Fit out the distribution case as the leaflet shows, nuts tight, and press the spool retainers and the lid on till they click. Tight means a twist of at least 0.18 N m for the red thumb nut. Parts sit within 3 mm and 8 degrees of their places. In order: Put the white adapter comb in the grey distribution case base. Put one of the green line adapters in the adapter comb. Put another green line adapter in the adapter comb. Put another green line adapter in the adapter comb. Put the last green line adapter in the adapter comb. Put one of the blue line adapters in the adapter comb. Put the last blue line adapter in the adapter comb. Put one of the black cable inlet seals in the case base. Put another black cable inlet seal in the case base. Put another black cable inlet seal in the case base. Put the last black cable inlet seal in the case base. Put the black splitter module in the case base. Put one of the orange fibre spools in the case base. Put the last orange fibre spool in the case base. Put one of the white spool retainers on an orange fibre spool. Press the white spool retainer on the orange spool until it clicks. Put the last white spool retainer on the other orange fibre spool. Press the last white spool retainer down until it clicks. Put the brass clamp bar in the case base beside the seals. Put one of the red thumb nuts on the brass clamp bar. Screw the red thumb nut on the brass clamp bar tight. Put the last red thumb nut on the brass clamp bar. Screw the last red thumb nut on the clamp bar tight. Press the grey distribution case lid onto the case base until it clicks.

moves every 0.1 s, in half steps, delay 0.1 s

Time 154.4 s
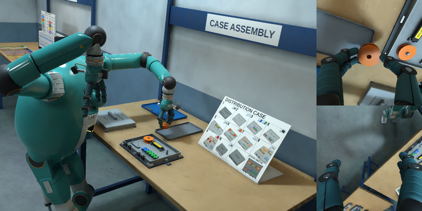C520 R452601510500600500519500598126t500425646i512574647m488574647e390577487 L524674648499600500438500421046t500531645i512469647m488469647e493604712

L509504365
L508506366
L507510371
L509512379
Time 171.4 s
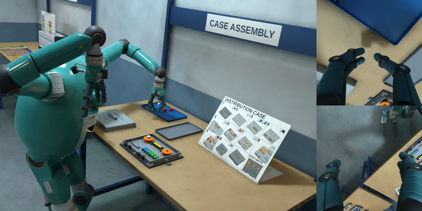C520 R452601510500600500519500598126t500425646i512574647m488574647e389577487 L513677722500600500597500475020t500519645i512482647m488483646e450590752

L510504629501416498500
L510504629502414501500
L510506629502414501500
L510506629501416498500
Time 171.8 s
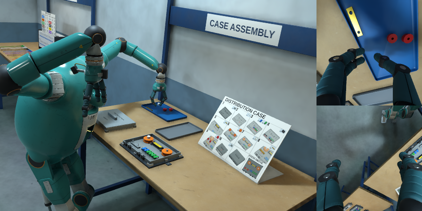C520 R452601510500600500519500598126t500425646i512574647m488574647e389577487 L516678747500600500595501530020t500519645i512482647m488483646e447589753

L510508626501418498500
L509510623502418501500e527524492
L508514615502424501500e540530489
L508514586501444498500e532530488
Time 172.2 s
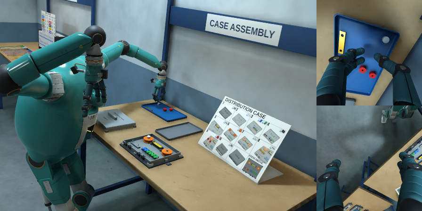C520 R452600510500600500519500598126t500425646i512574647m488574647e389577487 L518680774499600499559501580020t500519645i512482647m488483646e451593753

L506516555503462500500e526530491
L504508529503480500500
hold
hold
